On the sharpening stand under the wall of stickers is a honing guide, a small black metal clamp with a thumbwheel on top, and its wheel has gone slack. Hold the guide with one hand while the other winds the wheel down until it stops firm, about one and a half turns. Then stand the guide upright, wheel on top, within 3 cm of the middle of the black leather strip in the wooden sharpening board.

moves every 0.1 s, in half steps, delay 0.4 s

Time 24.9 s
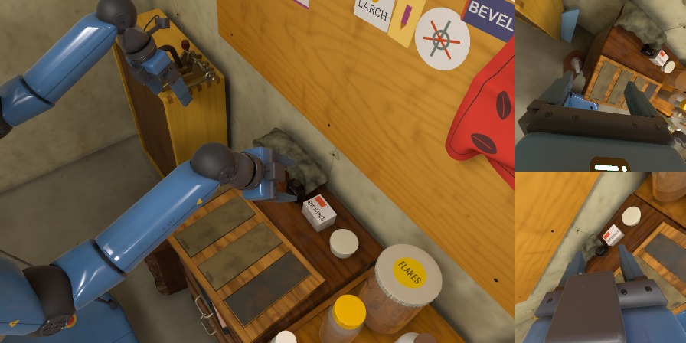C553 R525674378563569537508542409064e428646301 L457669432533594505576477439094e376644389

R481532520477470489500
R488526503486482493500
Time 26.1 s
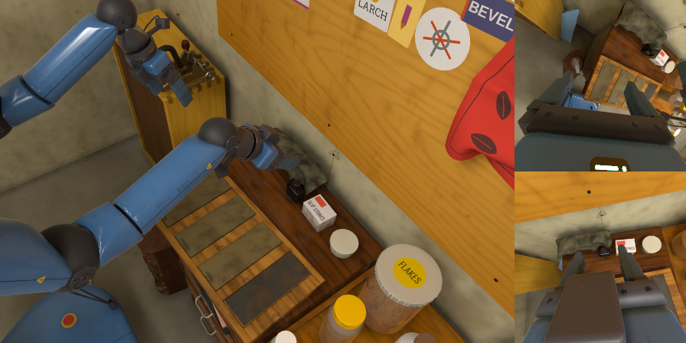C553 R523681399560568542557500418064e435640314 L457669432533594505576477439094e375644389

R500548500e500542500 L500550500e496542498
R498544499e500542500 L498544499e498542499
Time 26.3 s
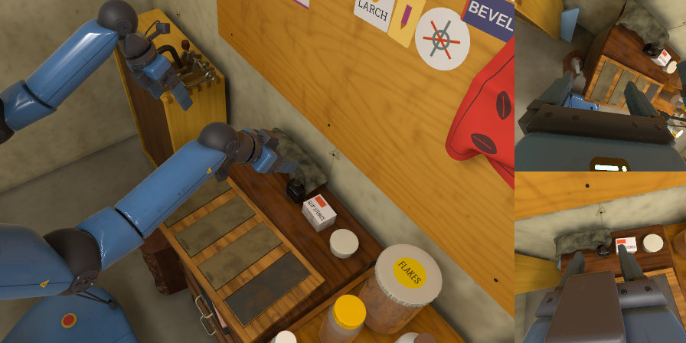C553 R523685399560568542557500418064e435642314 L457673432533594505576477439094e375647389

R498540499e500542500 L498540499e500542500
R498540499e500542500 L500538500e500542500
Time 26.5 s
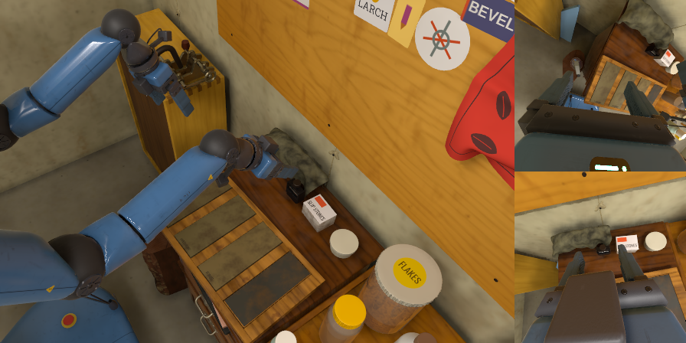C553 R523690399560568542557500418064e435647314 L457679432533594505576477439094e375651389

R500540500e500542500 L500538500e500540500
R500540500e500540500 L500540500e500540500
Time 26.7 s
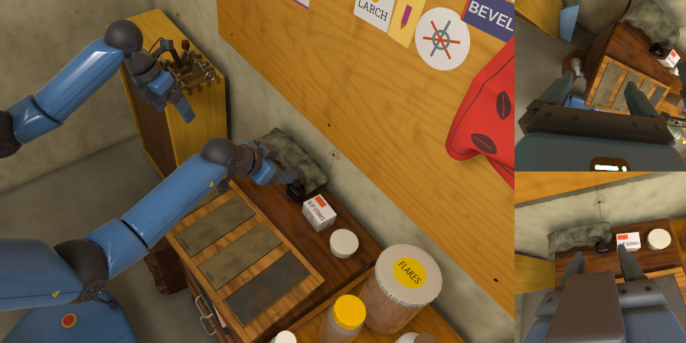C553 R523695399560568542557500418064e435652314 L457684432533594505576477439094e375656389

R500538500e500540500 L500540500e500540500
R500536500e500540500 L500538500e500540500
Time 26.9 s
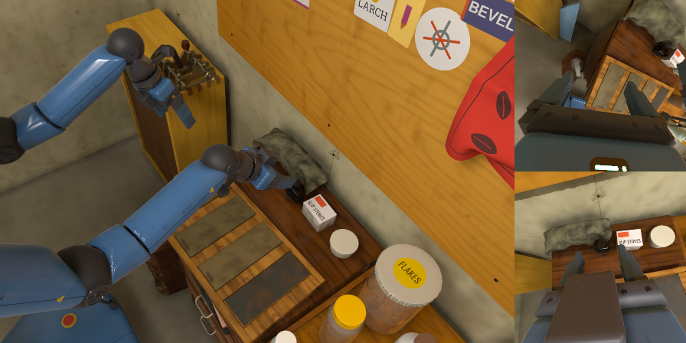C553 R523701399560568542557500418064e435659314 L457690432533594505576477439094e375663389

R500538500e500540500 L498536499e500540500
R501538498e500540500 L498538499e500540500
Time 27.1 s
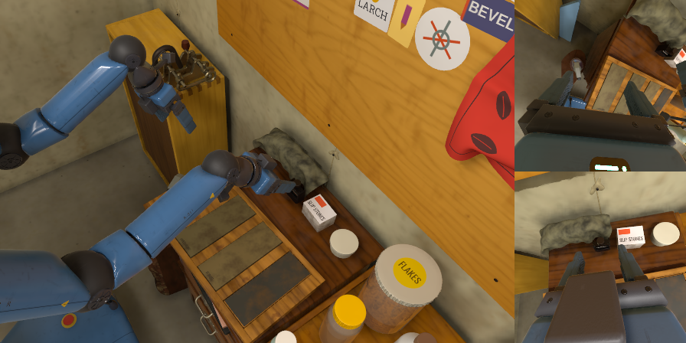C553 R523706399560568542557500418064e435663314 L457694432533594505576477439094e375668389

R501538498e500540500 L500540500e500540500
R500536500e500540500 L500536500e502540501
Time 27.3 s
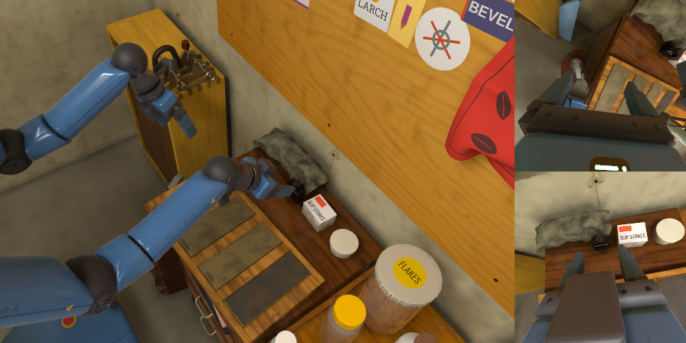C553 R523709399560568542557500418064e435665314 L457698432533594505576477439094e375670389

R500528500e498540499 L500526500e504538502
R498514499e498526499 L500512500e504524502
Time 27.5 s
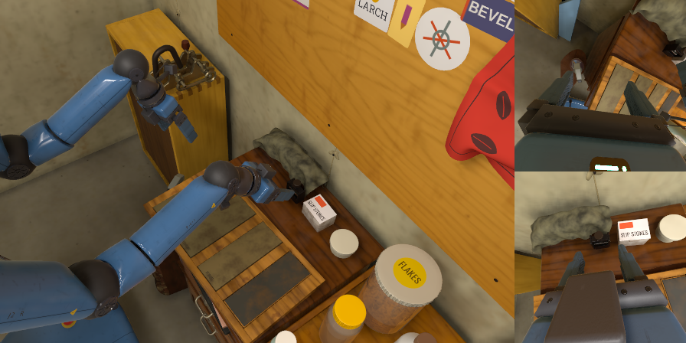C553 R523713399560568542557500418064e435670314 L457702432533594505576477439094e375674389

R498502499
hold
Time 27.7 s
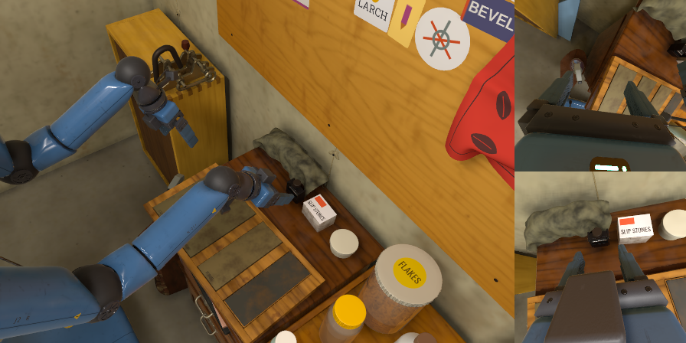C553 R523718399560568542557500418064e435674314 L457706432533594505576477439094e375679389

hold
hold
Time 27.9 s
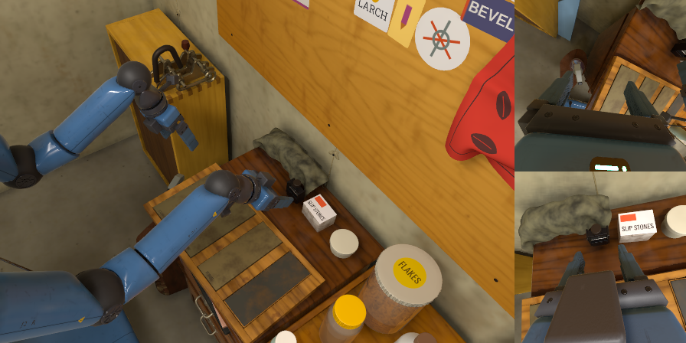C553 R523720399560568542557500418064e435679314 L457709432533594505576477439094e375683389

hold
R515520514
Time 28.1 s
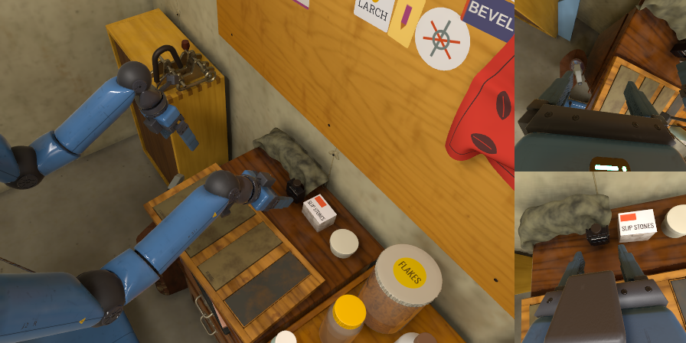C553 R523720399560568542557500418064e435680314 L457708432533594505576477439094e376684389

R532540526500502500500
R539546530
R535544528500502500500
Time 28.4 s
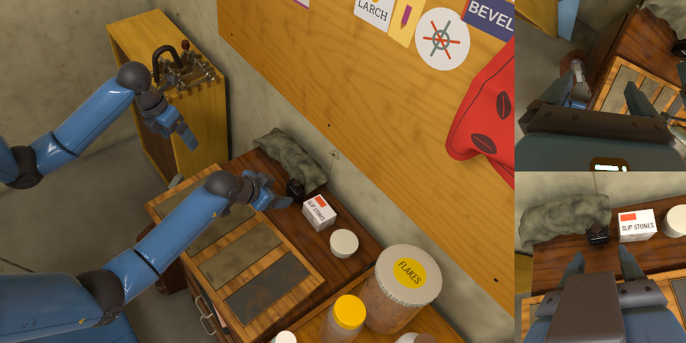C553 R523720399560568542557500418064e435680314 L457709432533594505576477439094e376684389

R527532522
R518520513500500500460
